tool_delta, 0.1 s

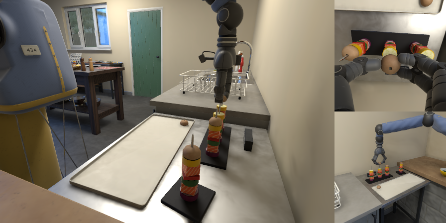R 189 169 592, 0 100 0, 38 0 93, 28, tips 0 -28 158, 15 23 159, -15 24 160. Camera 340, 0 34 94, 100 -1 0

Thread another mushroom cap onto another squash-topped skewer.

R500499522500500500485t500503499i500498499m500496499
